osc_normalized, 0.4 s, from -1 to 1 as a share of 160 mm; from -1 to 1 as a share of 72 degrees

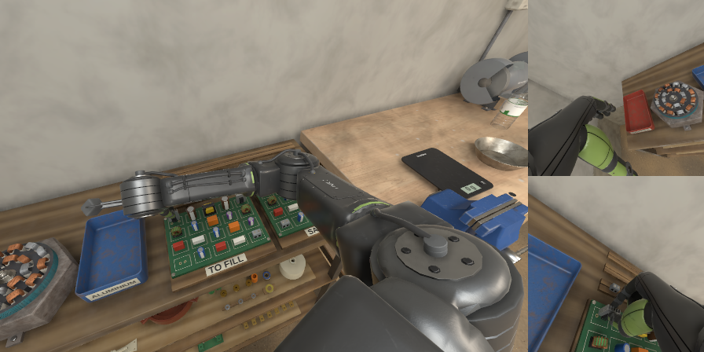R 532 -123 54, 5 -5 -100, 87 -48 7, 0, tips 13 39 123, 16 59 126, 7 45 62, -10 43 56, -22 41 50. L 462 372 329, 0 0 -100, -100 0 0, 96, tips 15 12 123, 21 -106 124, 4 -106 125, -13 -107 122, -28 -104 102. Base. Head -42 43. Camera 85 -53 545, 54 -48 -69, -66 -75 0

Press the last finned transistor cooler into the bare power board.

[0.003, 0.003, -0.018, -0.006, 0.005, 0.020, 1.00, 0.000, 0.000, 0.000, 0.000, 0.000, 0.000, 0.000, 0.000, 0.000, 0.000, 0.000, 0.000, 0.000, 0.000, 0.000, 0.000, 0.000, 0.000, 0.000, 0.000, 0.000, -1.00, 0.000, 0.000, 0.000, 0.000, 0.000, 0.000, 0.000, 0.000, 0.000, 0.000, 0.000, 0.000, 0.000, 0.000, 0.000, 0.000, 0.000, 0.000, 0.000, 0.000]
